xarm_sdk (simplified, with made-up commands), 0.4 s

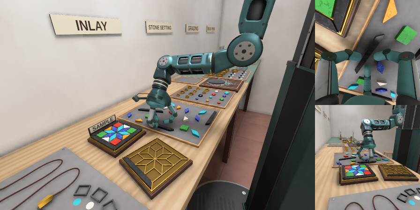R 380 11 16, 0 0 -100, -32 -95 0, 34, tips 0 -25 136, 22 13 136, -22 13 136. Base. Camera 225 534 352, 27 -87 -41, -96 -27 -5
arm.set_servo_cartesian([379.9, 11.1, 15.6, -179.9, 0.0, -18.8])
arm.set_gripper_position(194)
arm.move_thumb(0.0, -24.8, 136.0)
arm.move_index(22.1, 12.8, 136.5)
arm.move_middle(-21.8, 12.6, 136.3)
base.move(0.0, 0.0, 0.0)

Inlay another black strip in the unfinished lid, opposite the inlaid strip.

arm.set_servo_cartesian([377.1, 2.7, 10.0, -179.8, -0.1, -18.6])
arm.move_thumb(0.0, -24.2, 135.9)
arm.move_index(22.1, 12.6, 136.5)
arm.move_middle(-22.0, 12.6, 136.2)
base.move(-0.2, 0.0, 0.0)
